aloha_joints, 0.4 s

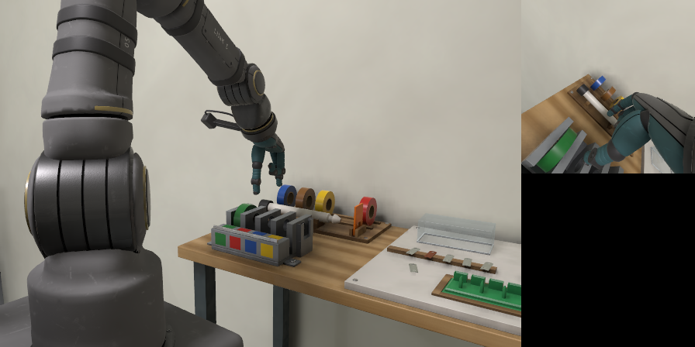R joints -50 12 -36 114 1 20 12, 504 130 98, 0 2 -100, 100 8 0, 44, tips 13 0 104, 13 77 106, 5 36 62. Torso joints 516. Base. Camera -190 -418 301, 76 62 -20, 63 -77 0
[-0.879, 0.214, -0.630, 1.987, 0.022, 0.343, 0.210, 0.54, 0.013, 0.000, 0.104, 0.013, 0.077, 0.106, 0.005, 0.036, 0.062, 0.516, 0.000, 0.000, 0.000]

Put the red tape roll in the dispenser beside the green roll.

[-0.411, 0.462, -0.379, 1.651, 0.359, 0.426, -0.231, 0.55, 0.013, 0.000, 0.105, 0.013, 0.078, 0.106, 0.005, 0.037, 0.062, 0.516, 0.000, 0.000, 0.000]
